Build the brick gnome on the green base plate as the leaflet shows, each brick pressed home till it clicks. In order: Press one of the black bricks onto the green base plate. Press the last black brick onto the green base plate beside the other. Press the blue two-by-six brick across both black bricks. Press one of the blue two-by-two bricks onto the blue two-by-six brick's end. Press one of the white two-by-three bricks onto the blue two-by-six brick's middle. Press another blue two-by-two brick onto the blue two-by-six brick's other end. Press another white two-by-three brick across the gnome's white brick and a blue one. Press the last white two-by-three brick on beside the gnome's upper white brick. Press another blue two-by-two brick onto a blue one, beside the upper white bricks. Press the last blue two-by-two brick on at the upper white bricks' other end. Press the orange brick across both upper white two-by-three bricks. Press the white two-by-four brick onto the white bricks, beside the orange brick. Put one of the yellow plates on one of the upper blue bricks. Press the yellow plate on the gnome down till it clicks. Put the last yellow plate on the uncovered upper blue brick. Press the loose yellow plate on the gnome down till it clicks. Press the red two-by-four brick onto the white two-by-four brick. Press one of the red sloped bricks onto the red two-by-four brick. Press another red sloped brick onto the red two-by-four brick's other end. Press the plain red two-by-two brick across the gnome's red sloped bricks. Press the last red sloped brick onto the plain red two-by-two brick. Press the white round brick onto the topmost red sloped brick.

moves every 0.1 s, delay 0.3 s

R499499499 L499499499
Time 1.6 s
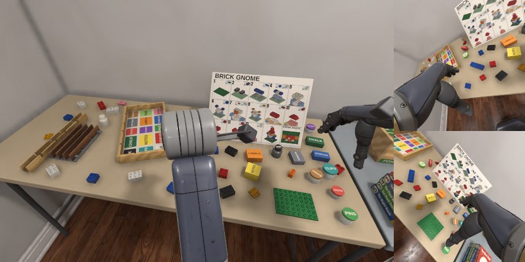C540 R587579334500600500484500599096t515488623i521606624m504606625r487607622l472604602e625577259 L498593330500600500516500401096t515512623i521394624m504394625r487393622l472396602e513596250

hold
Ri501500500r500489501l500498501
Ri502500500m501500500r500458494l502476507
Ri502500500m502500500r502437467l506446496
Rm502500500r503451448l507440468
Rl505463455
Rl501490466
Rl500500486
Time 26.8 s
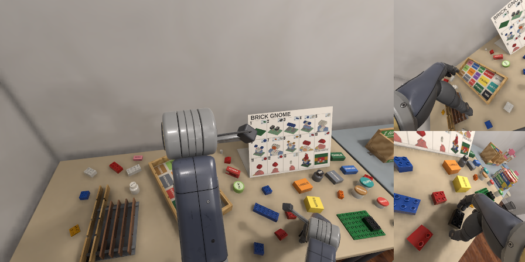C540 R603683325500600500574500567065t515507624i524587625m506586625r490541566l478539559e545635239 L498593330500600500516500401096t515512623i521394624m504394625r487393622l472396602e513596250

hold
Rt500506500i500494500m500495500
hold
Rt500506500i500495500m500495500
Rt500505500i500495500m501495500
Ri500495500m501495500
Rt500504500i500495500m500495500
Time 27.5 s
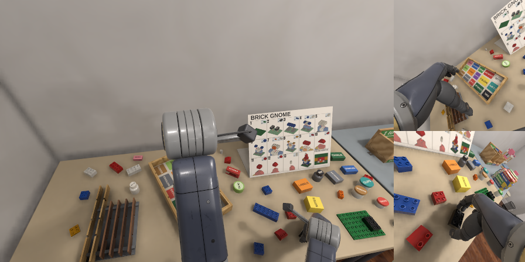C540 R603683325500600500575500567056t515511624i524582625m506582625r490541566l478539559e545635239 L498593330500600500516500401096t515512623i521394624m504394625r487393622l472396602e513596250

Rt500504500i500495500m500495500
Rt500499500i500495500m500495500
Rt500504500i500499500m500499500r500500499
Rt500512499i500497500m500497499r500500497l501500498
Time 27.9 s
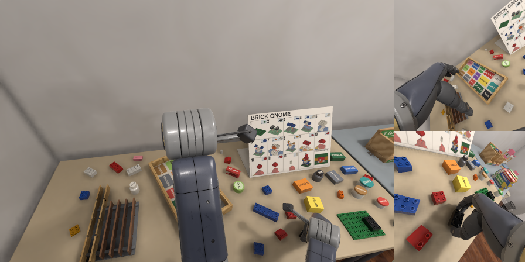C540 R603683325500600500575500567046t515515624i524576625m506576625r490541566l478539559e545635239 L498593330500600500516500401096t515512623i521394624m504394625r487393622l472396602e513596250

Rt501520497i499495499m500495498
Ri499493499m499493498r500500497l501500497
Rt501518497i499490498m499490497r500500497
Rr500500497l501500498
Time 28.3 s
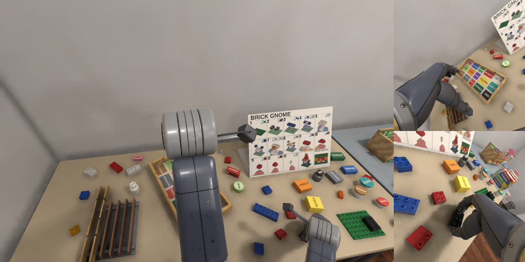C540 R603683325500600500575500567044t515517624i524575626m507575626r490541564l479539558e545635239 L498593330500600500516500401096t515512623i521394624m504394625r487393622l472396602e513596250

Rr500500497l500500498
Rr500500497l500500498
hold
Rr500501497l500501498
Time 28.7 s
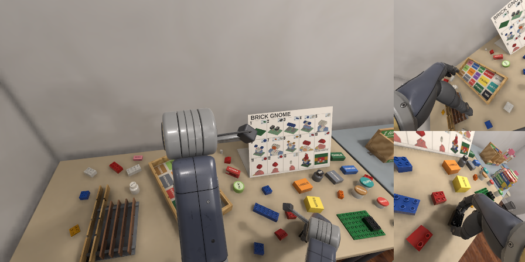C540 R603683325500600500575500567043t515517624i523575625m506575625r490540561l479539555e545635239 L498593330500600500516500401096t515512623i521394624m504394625r487393622l472396602e513596250

R500495499
R502486499501499500500
R509480500501496500500r499501499l500501499
R519482501500491500500
R527486503500486500500
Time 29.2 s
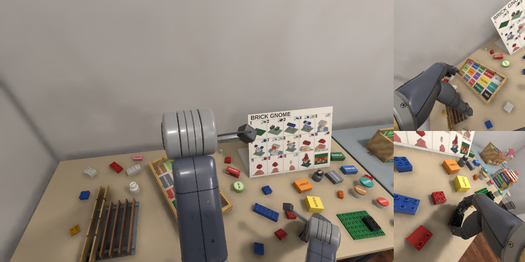C540 R603683325500600500575500567043t515517624i523575625m506575625r490541557l479540553e545635239 L498593330500600500516500401096t515512623i521394624m504394625r487393622l472396602e513596250

R530490503500482500500r500501499l500501499
R530491503500481499500
R529492503500481499500
R527493502500481500500
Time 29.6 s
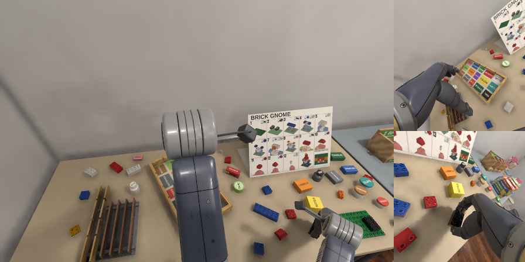C540 R611676326499600500566500575043t515517624i523575625m506575625r490542557l478541552e547636245 L498593330500600500516500401096t515512623i521394624m504394625r487393622l472396602e513596251

R527494502500481500500
R527495502500481499500
R527496502500481499500
R528496502500481500500
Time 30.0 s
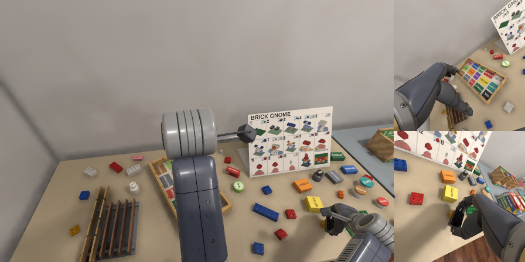C540 R623673328499600500542500591043t515517624i523575625m506575625r490543556l478542551e555636257 L498593330500600500516500401096t515512623i521394624m504394625r487393622l472396602e513596250

R529496503500481500500
R530497503500482499500
R530498502500483499500
R525501502500487500500
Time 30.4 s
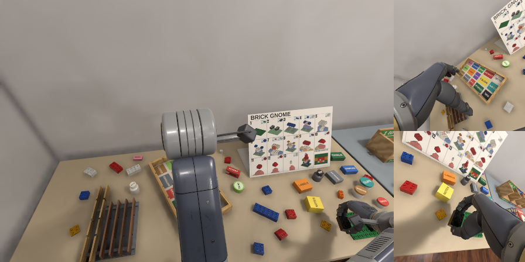C540 R636671329499600500514500599043t515517624i523575625m506575625r490543556l478542551e569632268 L498593329500600500516500401096t515512623i521394624m504394625r487393622l472396602e513596250

R519506501500492500500
R511508500500496499500
R504506499
R499503500
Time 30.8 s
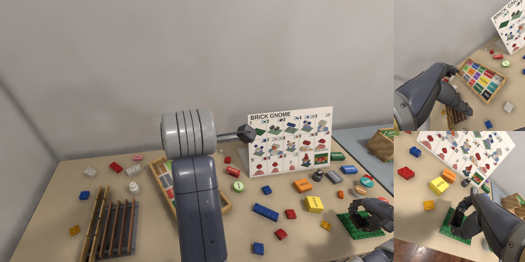C540 R648671331499600500489500599043t515517624i523575625m506575625r490543556l478542551e585623275 L498593329500600500516500401096t515512623i521394624m504394625r487393622l472396602e512596250

R498501499501500500500
R499500499
R500499499500500500500
hold
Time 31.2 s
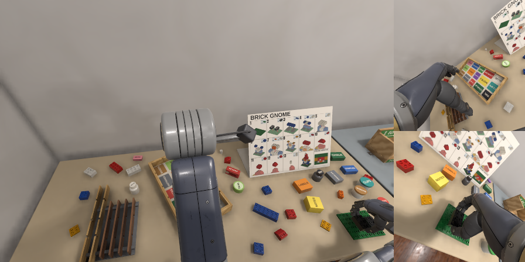C540 R651674331500600500486500599043t515517624i523575625m506575625r490543556l478542551e589621276 L498593329500600500516500401096t515512623i521394624m504394625r487393622l472396602e512596250

R499499499
hold
hold
hold
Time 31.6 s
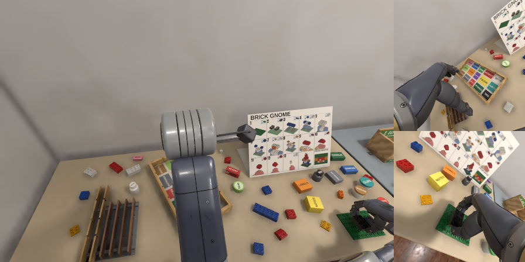C540 R651674332500600500486500599043t515517624i523575625m506575625r490543556l478542551e589621276 L498593329500600500516500401096t515512623i521394624m504394625r487393622l472396602e512596250

R498504499500501500500
R498509500499501500500
R498512500
R499511499
R499507499
